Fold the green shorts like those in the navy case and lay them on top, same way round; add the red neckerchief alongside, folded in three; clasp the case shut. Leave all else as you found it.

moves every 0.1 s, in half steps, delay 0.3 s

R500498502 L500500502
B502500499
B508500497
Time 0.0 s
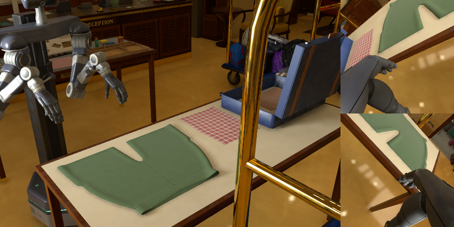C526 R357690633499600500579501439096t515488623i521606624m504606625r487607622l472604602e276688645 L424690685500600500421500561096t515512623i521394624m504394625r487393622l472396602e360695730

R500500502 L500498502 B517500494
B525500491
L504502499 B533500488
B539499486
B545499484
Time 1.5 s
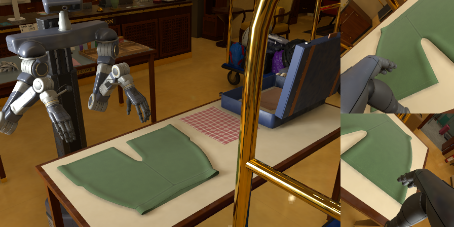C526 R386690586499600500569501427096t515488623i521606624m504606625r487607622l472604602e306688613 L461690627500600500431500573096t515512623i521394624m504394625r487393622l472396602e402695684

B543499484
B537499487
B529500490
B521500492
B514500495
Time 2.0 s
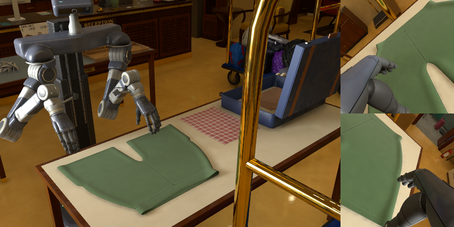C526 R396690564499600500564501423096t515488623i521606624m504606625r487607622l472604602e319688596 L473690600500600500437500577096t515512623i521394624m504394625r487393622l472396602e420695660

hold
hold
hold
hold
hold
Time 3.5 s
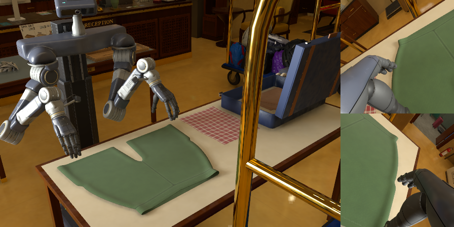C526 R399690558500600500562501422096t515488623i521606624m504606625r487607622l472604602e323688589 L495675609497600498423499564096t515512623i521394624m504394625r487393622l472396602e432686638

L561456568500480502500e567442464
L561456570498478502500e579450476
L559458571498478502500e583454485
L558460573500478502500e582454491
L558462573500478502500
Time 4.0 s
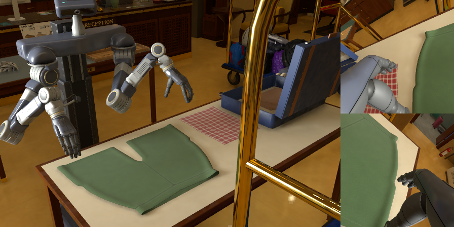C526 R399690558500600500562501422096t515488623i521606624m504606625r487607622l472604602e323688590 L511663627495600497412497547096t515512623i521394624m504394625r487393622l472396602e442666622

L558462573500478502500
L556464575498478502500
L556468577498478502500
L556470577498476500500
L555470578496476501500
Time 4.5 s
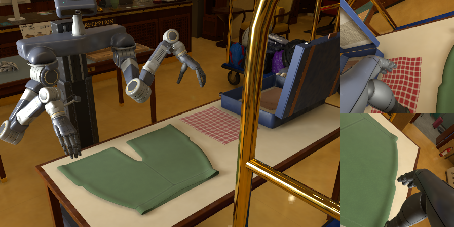C526 R399690558500600500562501422096t515488623i521606624m504606625r487607622l472604602e323688590 L528652646493600495404495527096t515512623i521394624m504394625r487393622l472396602e465652620

L553470580496476503500e565456535
L553470580496476503500e560454538
L553472580496476501500
L553472580496476501500
L553474582496476501500
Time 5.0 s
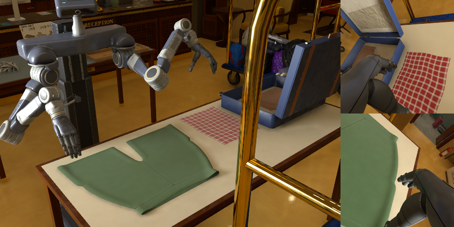C526 R399690558499600500562501422096t515488623i521606624m504606625r487607622l472604602e323688590 L544644667492599491400493505096t515512623i521394624m504394625r487393622l472396602e486640628

L551476582496476501500
L549476583496476501500
L549476583496476501500
L550478585496476501500e534466565
L548480585496476501500e528466564
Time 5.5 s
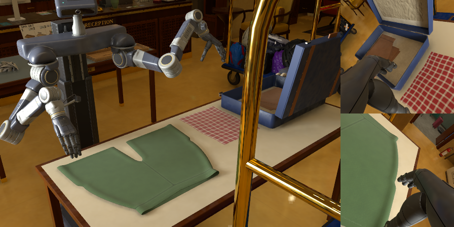C526 R400690558499600500562501422096t515488623i521606624m504606625r487607622l472604602e323688590 L559637689493599485402490482096t515512623i521394624m504394625r487393622l472396602e502630643

L547480583496476501500
L545482581498476500500
L535486569498480500500
L523490549498486500500
L510494525
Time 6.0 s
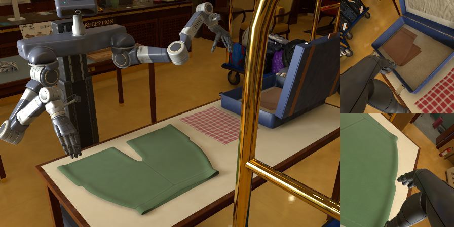C526 R400690558499600500562501422096t515488623i521606624m504606625r487607622l472604602e323688589 L574631712495598480409487461096t515512623i521394624m504394625r487393622l472396602e512621663

hold
L498498498
hold
Le503510504
Le510528521
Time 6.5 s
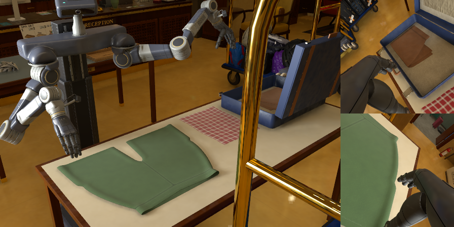C526 R400690558499600500562501422096t515488623i521606624m504606625r487607622l472604602e323688589 L579630721496597478413486453096t515512623i521394624m504394625r487393622l472396602e515618674

Le512544534
Le512548545
Le508546547
Le507538550
Le501536553
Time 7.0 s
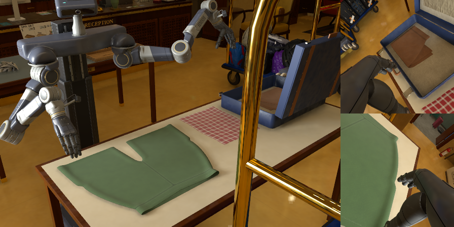C526 R400690558499600500562501422096t515488623i521606624m504606625r487607622l472604602e323688589 L579630721496598479413486453096t515512623i521394624m504394625r487393622l472396602e516623677

Le499530553
Le496526558
Le494520558
Le491516554
Le488514557
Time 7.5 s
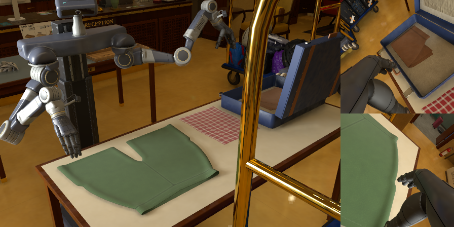C526 R400690558499600500562501422096t515488623i521606624m504606625r487607622l472604602e323688589 L579630720496598479413486453096t515512623i521394624m504394625r487393622l472396602e517634691

Le486508557
Le486502555
Le480500558
Le478492561
Le479486554
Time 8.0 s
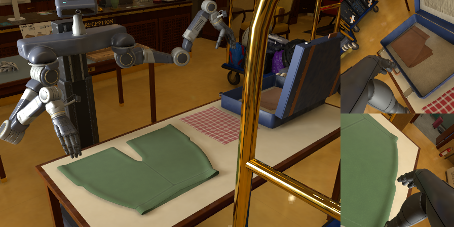C526 R400690558499600500562501422096t515488623i521606624m504606625r487607622l472604602e323688590 L579630721496598479413486453096t515512623i521394624m504394625r487393622l472396602e515638707

Le477482553
Le473478554
Le474476547
Le472472546
Le467464544
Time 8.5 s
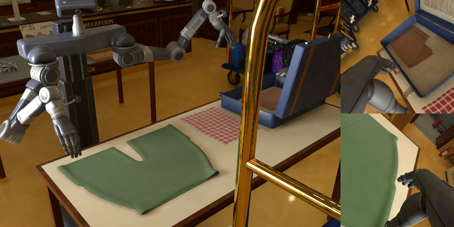C526 R400690558499600500562501422096t515488623i521606624m504606625r487607622l472604602e323688590 L579630721496598479413486453096t515512623i521394624m504394625r487393622l472396602e509636723

Le469458540
R501500506500498500500t500506501i500494501m500493500r500493500l500495503 L495500493500502500500t500494501i500506501m500507500r500507500l500505503e473468529
R509498519500492500500t500512501i500488501m500488500r500488500l500491505 L491504475500510498500t500489501i500512501m500512500r500512500l500509505e488488514
R520498533500486500500t500512501i500486501m500488500r500488500l501491504 L490510455502520498500t500488501i500514501m500512500r500512500l501509504
R533498549500478500500t500512500i500489500m500488500r500488500l501490504 L486518435504528497500t500488500i500511500m500512500r500512500l501510504
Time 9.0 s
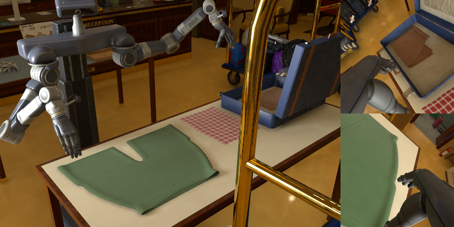C526 R400690558499600500562501422096t515488623i521605624m504606625r487606622l472604602e323688590 L579630721496598479413486453096t515512623i521395624m504394625r487393622l472396602e501627736

R541498560500472498500t500512500i500489500m500488500r500488500l500492503 L484522422504534497500t500488500i500511500m500512500r500512500l500508503
R542496564500472498500t500512500i500489500m500488500r500488500l500490502 L483524418506536497500t500488500i500511500m500512500r500512500l500510502e506524491
R540496564500472500500i500497500m500498500r500495500l500494501 L484524420505536495500i500503500m500502500r500506500l500506501e505518495
R540498564502472500500t500500499i500499500m500499500l500499500 L482526422503538495500t499500500i500501500m500501500r500501500l500501500e507518493
R540498564502472500500t500504500i500497500m500498500r500498500l500498499 L482526424504538497500t500498500i500503500m500502500r500502500l500502499
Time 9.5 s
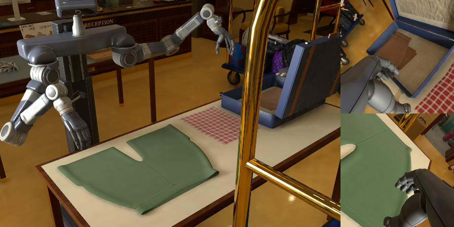C526 R409690570500600500576500435062t515508624i521585626m504586625r488586622l472589609e327688586 L575635705493598483404489475062t515492624i521415626m504414625r488414622l472411609e500630737

R540498564500472498500t501518498i500488499m500493499e543492468 L483528426506536497500t501484498i500511499m500507499
R540498564500472498500t500501501i500499500m500499500e545490470 L483528426506536497500t500499500i500501500m500501500
R538498564502472500500t500496500i500502500m500499500e554492472 L483528430504536497500t500502500i500498500m500501500
R536500565502472500500e559494475 L484528432504536497500
R536500565500472498500e559494479 L484530434505536495500
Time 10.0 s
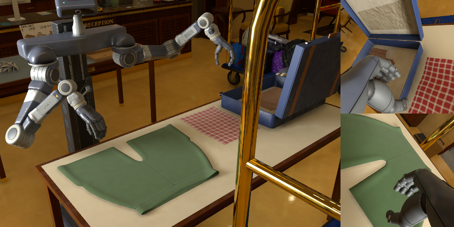C526 R421689588500600500590500457040t516522624i521575625m504579625r488580622l473582609e338686577 L571643683492599491401493510041t515480624i521425625m504421625r488420622l473418609e502636734

R538498562500472498500t500499500 L484530436505536495500
R538498562500472500500 L485530440504536497500
R536498565502472500500 L484532442504536497500
R536500565502472498500 L484532444504536497500
R536500565500470498500 L485532448503536495500
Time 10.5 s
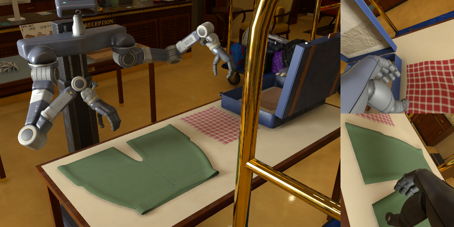C526 R432689605500600499599500483050t515514624i521579626m504579625r488580622l473582609e355684570 L567651665494600499410495543049t515485624i521421625m504421625r488420622l473418609e506642728

R534498565500470498500 L487534450503536495500
R534500563502472500500e561482501 L485536452501536496500
R534504563502472500500 L486534454499536496500
R534504563500470498500 L486536454499536496500
R532506565500470498500 L486538456499536494500
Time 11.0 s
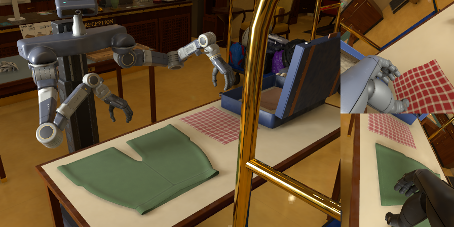C526 R443689623500600500599500511050t515514624i521579626m504579625r488580622l473582609e374681569 L564661650497600504430495571049t515485624i521421625m504421625r488420622l473418609e508648721

R532508565500472500500 L486538456499536494500
R530510566502472500500 L486538458499536496500
R530512566502470498500 L486538458499536496500
R528512566500470498500e545486522 L487540460499536496500
R528514566500472498500e547484524 L487542462497536496500
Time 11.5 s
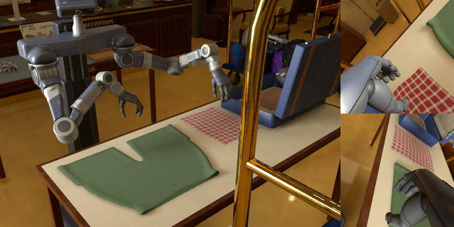C526 R453691641499600499592501538050t515514624i521579626m504579625r488580622l473582609e391677572 L561672637503600503459498591049t515485624i521421625m504421625r488420622l473418609e509655715

R528516568502472500500e544488529 L487542464497538494500
R528516568502470500500 L487542464499538494500
R526516566500470498500 L488544466499536496500
R526520566500472498500 L488544468499536496500
R526520566502472500500 L488544470499536494500
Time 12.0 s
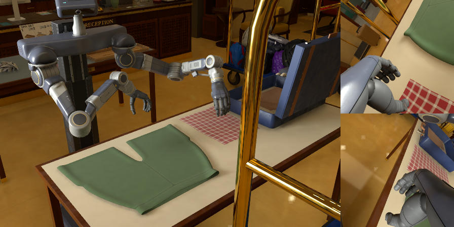C526 R462695659500600500578501563050t515514624i521579626m504579625r488580622l473582609e404673579 L558684626508600500494500600049t515485624i521421625m504421625r488420622l473418609e509660708

R524520567502470500500 L491546471499536494500
R524520567502470498500 L491546473499536494500
R523518561500474498500 L490542477499534496500
R517514548500480500500 L491534485499526496500
R508510533502486500500 L494522491500518498500
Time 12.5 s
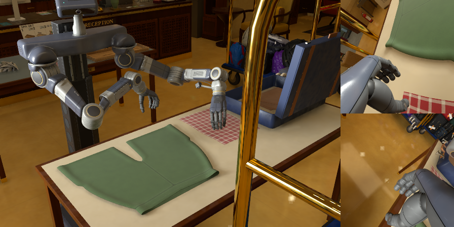C526 R471701678500600500557500582050t515514624i521579626m504579625r488580622l473582609e416670591 L556697617511599496528500596049t515485624i521421625m504421625r488420622l473418609e510663699

R503504516
L496498499
hold
hold
hold
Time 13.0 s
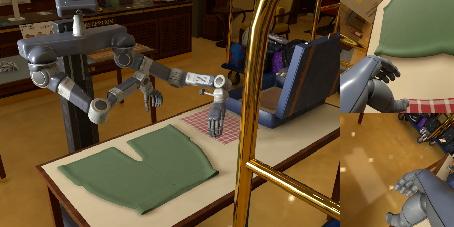C526 R475704688500600500545500589050t515514624i521579626m504579625r488580622l473582609e422668601 L555704614512599494545500589049t515485624i521421625m504421625r488420622l473418609e510664692

hold
R496498499 L496496501
R494498499
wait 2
R498498500e504492497
R498490500e504484499 L496490501e503486504
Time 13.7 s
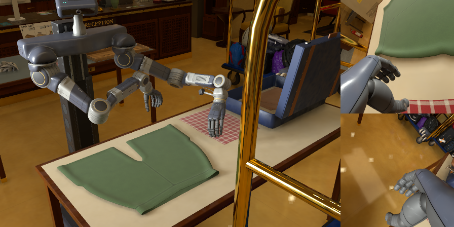C526 R474704687500600500545500589050t515514624i521579626m504579625r488580622l473582609e421669601 L555704614512599494545500590049t515485624i521421625m504421625r488420622l473418609e510664692

R498476500e502474500 L496474501e503472504
R496462501e502464502 L498458502e502462500
R496454501e502458502 L496452501e502458498
R498454500e500458502 L496454501e502458498
R498464500e498462502 L498462500e500462498
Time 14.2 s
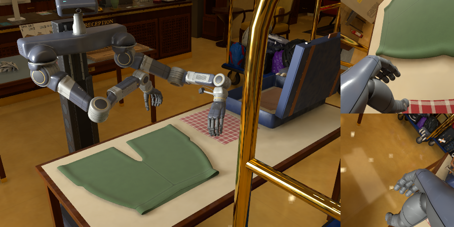C526 R474701687500600500545500589050t515514624i521579626m504579625r488580622l473582609e422665600 L555702614512599494544500590049t515485624i521421625m504421625r488420622l473418609e510661693

R496480501e498474502 L498478500e499474496
hold
hold
hold
hold
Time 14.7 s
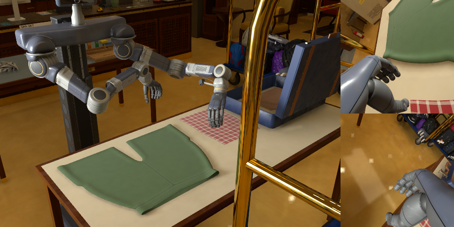C526 R474691688500600500545500589050t515514624i521579626m504579625r488580622l473582609e422655600 L555691614512599494544500590049t515485624i521421625m504421625r488420622l473418609e510651693

hold
B501502496
B504507484
B507514468
B511520454
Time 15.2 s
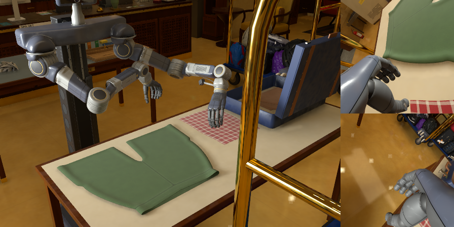C526 R474691688500600500545500589050t515514624i521579626m504579625r488580622l473582609e422655600 L555692614512599494545500590049t515485624i521421625m504421625r488420622l473418609e510651693

B515524443
R500500500 B517527436
B518529432
B517529432
L494496503500500498500 B516526436
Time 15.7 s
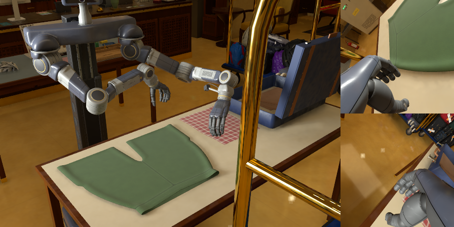C526 R487691675500600500559500581050t515514624i521579626m504579625r488580622l473582609e421655598 L555692590511599492558500581049t515485624i521421625m504421625r488420622l473418609e522651677

B514523445
B511519456
B508513470
B504506486
hold
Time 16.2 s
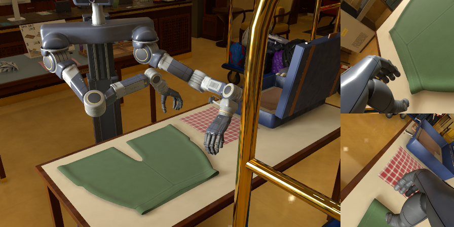C526 R502691653500600500576500565050t515514624i521579626m504579625r488580622l473582609e419655593 L547692554509599490576500565049t515485624i521421625m504421625r488420622l473418609e536651646

hold
R497510505 L497508505 B500500500
R499524504 L498524502500500502500
R497538507 L496538503501500504500
R496546509498500500500 L495544505501500506500
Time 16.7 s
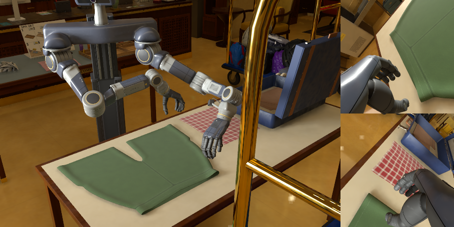C526 R503691649500600500579500562050t515514624i521579626m504579625r488580622l473582609e419655592 L545691548509599489578500562049t515485624i521421625m504421625r488420622l473418609e539651639

R492550514 L493548507501500506500
R492550514 L493548507503500504500
R494550511500500500500 L493548507503500504500
R494548509498500502500 L495546505501500504500
R494540509e499508508 L497538505501500504500
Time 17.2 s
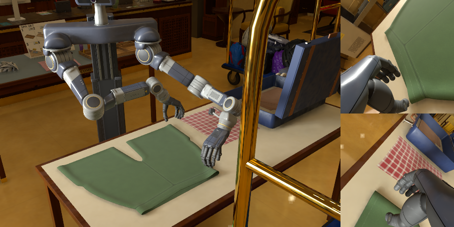C526 R503704651500600500579501562050t515514624i521579626m504579625r488580622l473582609e417660594 L544704549504599490578503562049t515485624i521421625m504421625r488420622l473418609e536656638

R495528507 L497526505
R497512505 L496512503
L496502503500500500500
hold
hold
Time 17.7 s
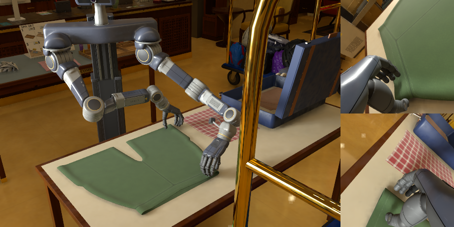C526 R502714653498600499579502562050t515514624i521579626m504579625r488580622l473582609e416664597 L544714550501600492578504562049t515485624i521421625m504421625r488420622l473418609e533659637

hold
hold
L496496501
L496496499
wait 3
R498502500
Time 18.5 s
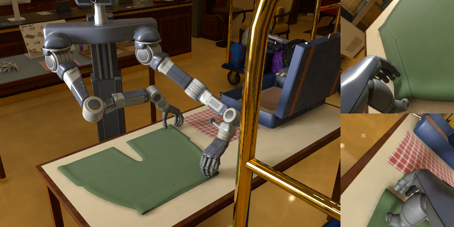C526 R502714653499600499579502562050t515514624i521579626m504579625r488580622l473582609e416664597 L543714550501600492578504562049t515485624i521421625m504421625r488420622l473418609e533659637

L498500502
R498502502 L498502502
R498504502
L496500501
R496502501 L496502501
R496502501
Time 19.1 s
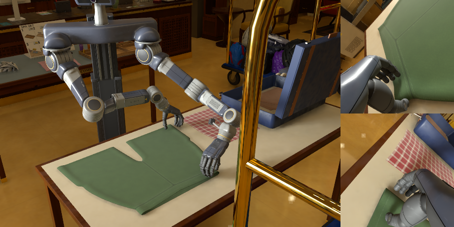C526 R502715653499600499579502562050t515514624i521579626m504579625r488580622l473582609e416664597 L544715550501600492578504562049t515485624i521421625m504421625r488420622l473418609e533659636

R498502500
R498504500 L498500502
R498504502
R498504500 L498502500
hold
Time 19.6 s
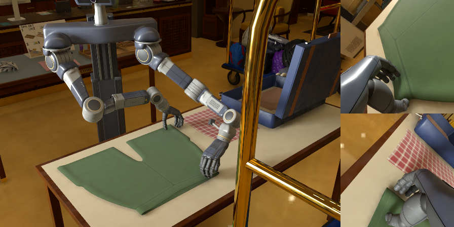C526 R502716653499600499579502562050t515514624i521579626m504579625r488580622l473582609e416665598 L543715550501600492578504562049t515485624i521421625m504421625r488420622l473418609e533660636

Ri500501500 L498500500
R496506501 L498502502
hold
R496504501 L498504500
Rt500501500
hold
L498504502
Rt500501501
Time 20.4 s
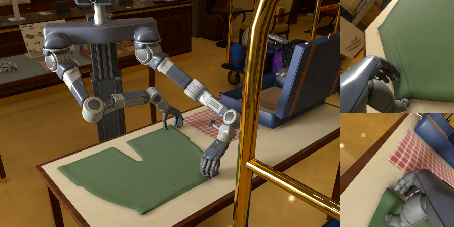C526 R502716653499600499579502562050t515514624i521579625m504579625r488580622l473582609e416665598 L543716550501600492578504562050t515486624i521421625m504421625r488420622l473418609e533660636

hold
Rt500505500i500495500m500495500r500495500l500493500 Lt500495500i500505500m500505500r500505500l500507500
hold
Ri500495500m500495500r500495500l500494500 Li500505500m500505500r500505500l500506500
Rt500505500i500495500m500495500r500495500l500494500 Lt500496500i500505500m500505500r500505500l500506500
Rt500505500i500495500m500495500r500495500l500494500 Lt500496500i500505500m500505500r500505500l500506500
Rt500505500i500495500m500495500r500495500l500494500 L498506502t500495500i500506500m500505500r500505500l500506500
Rt500506500i500495500m500495500r500495500l500495500 Lt500495500i500506500m500505500r500505500l500505500
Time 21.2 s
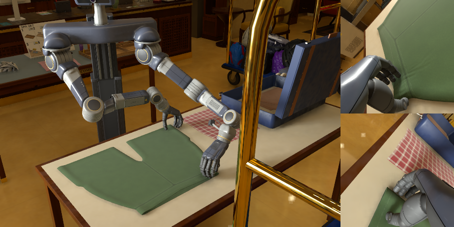C526 R502716653498600499579502562043t515516625i521574625m504574625r488574622l472575609e416665598 L543716550501600492578504562043t515483624i521423626m504426625r488426622l472425609e533660636

Rt500507500i500495500m500495500r500495500l500495500 Lt500495500i500507500m500505500r500505500l500505500
Rt501507500i500495500m500495500r500495500l500495500 Lt500494500i500508499m500505500r500505500l500505500
Rt501508499i500495500m500495500r500495500l500496500 L501504504t500494500i500503499m500505500r500505500l500504500
Rt501503499i500494500m500495500r500495500l500496500 Lt500494500m500505500r500505500l500504500
Ri500494500m500495500r500494500l500496500 Lt500494500m500505500r500505500l500504500
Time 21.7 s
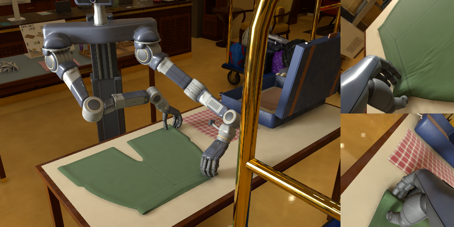C526 R502716653498600499579502562032t514518625i521566626m504566625r488566622l472565609e416665598 L543716549501600491578505562033t515479625i521427626m504434625r488434622l472435609e533660636

Ri500494500m500495500r500494500l500496500 L498506502t500493500i500501500m500505500r500505500l500504500
Ri500494500m500495500r500494500l500496500 Lt500492500m500506500r500505500l500504500
Ri500493500m500495500r500494500l500496500 Lt500491499m500506499r500505500l500504500
R498506500i500493499m500495500r500494500l501495500 L496504501t500491499m500507499r500505500l500504500
Ri500492498m500494499r500494500l501495500 L498504502t500492499i500499500m500502499r500506500l501505500
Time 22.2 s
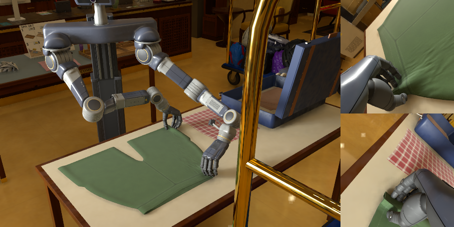C526 R502716653498600499579502562023t514520624i521558626m504558625r488557622l472559609e416665598 L544716550501600492578504562024t515474625i521428625m504440626r488442622l472441609e533660636

Ri500494498m500494499r500494499l500495500 Lt499493499r500506500l501505500
Ri500496499m500495500l500496500 L501506504t499494499r500506500l500505500
Rt501510499i500499500m500499500l500497500
Rt502527494i499491496m500496497 L498504502t499495500l500502500
Rt504541486i498483492m501492495 Lt499495500
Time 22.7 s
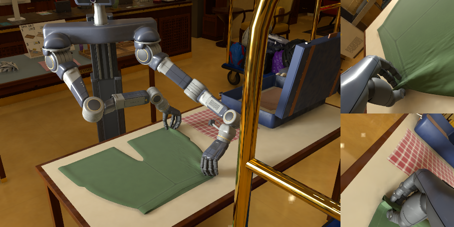C526 R502716653498600499579502562014t515520624i521548624m504549625r487548622l472551609e416665598 L543716550501600492578504562013t516464625i521429625m504442626r488451622l472448609e533660636

R496506503t505541482i497481489m501489494 Lt499494500i500499500
Rt506536483i497481490m501489495 Lt499492499
Rt506536483i497481489m500488494
Rt506537482 Lt500490496i500504499m500504498r500488500l500490500
Lt502476488i499512497m500509496l500488500
